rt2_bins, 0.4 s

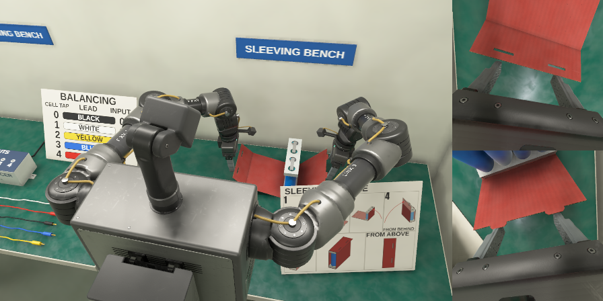R 613 -357 107, 1 20 -98, 100 -2 0, 87. L 602 6 86, 3 -9 -100, -100 -9 -2, 88. Base. Camera -385 -274 1185, 67 21 -71, 24 -97 -6

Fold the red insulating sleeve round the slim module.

0 127 152 136 183 127 125 54 128 106 158 87 128 129 58 128 128 128
